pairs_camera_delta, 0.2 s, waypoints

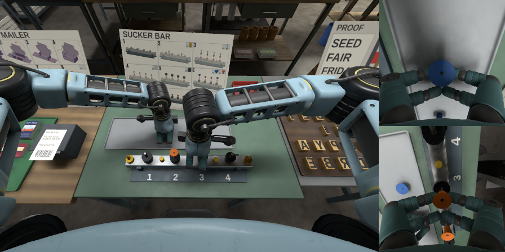R 25 90 492, 1 54 84, -13 84 -53, 9, tips 19 -12 110, 19 13 110, -19 9 107, -19 -9 107. L -89 35 636, 0 54 84, 1 -84 54, 9, tips 19 12 108, 19 -13 108, -19 -7 105, -19 8 105. Base. Head 0 57. Camera 558, 0 -54 -84

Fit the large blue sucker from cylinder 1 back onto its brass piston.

R: position x=+0 y=+0 z=+0 grip=-9 thumb thumb_x=+0 thumb_y=+3 thumb_z=-2 index index_x=+2 index_y=-6 index_z=-3 middle middle_x=+0 middle_y=+0 middle_z=+0 ring ring_x=+0 ring_y=+0 ring_z=+0 | L: position x=+0 y=-9 z=-15 rotation rx=+0.0 ry=+0.0 rz=+0.0 grip=-9 thumb thumb_x=+0 thumb_y=-4 thumb_z=-3 index index_x=+0 index_y=+7 index_z=-4 middle middle_x=+0 middle_y=+0 middle_z=+0 ring ring_x=+0 ring_y=+0 ring_z=+0 | base forward=+0 left=+0 turn_left=+0.0 | head pan=-0.1 tilt=+0.0
